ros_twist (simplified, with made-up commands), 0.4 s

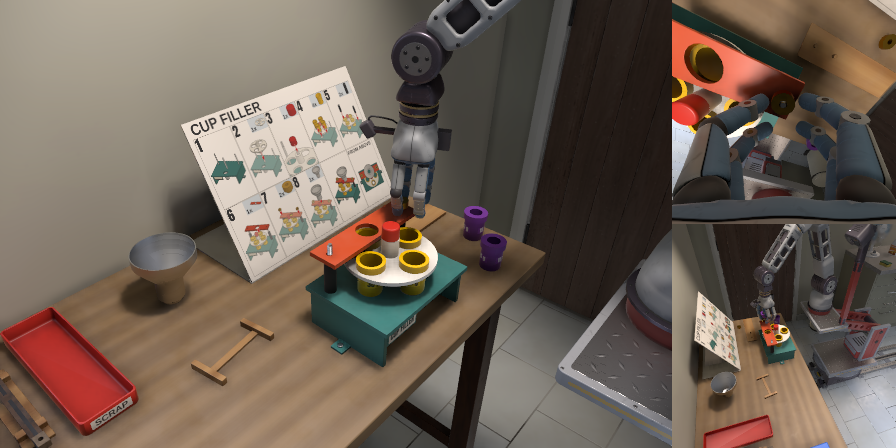R 707 142 160, 0 0 -100, 44 -90 1, 32, tips 18 -24 147, 18 24 146, -18 22 147, -18 -22 146. Base. Camera 236 836 657, 57 -61 -55, -74 -68 -1

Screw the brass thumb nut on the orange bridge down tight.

twist: {linear: {x: 0.026, y: -0.020, z: 0.000}, angular: {x: -0.01, y: 0.02, z: 2.01}}
gripper: {position: 0.031}
thumb: {thumb_x: 0.000, thumb_y: 0.000, thumb_z: 0.000}
index: {index_x: 0.000, index_y: 0.000, index_z: 0.000}
middle: {middle_x: 0.000, middle_y: 0.000, middle_z: 0.000}
ring: {ring_x: 0.000, ring_y: 0.000, ring_z: 0.000}
cmd_vel: {linear: {x: 0.000, y: 0.000}, angular: {z: 0.000}}
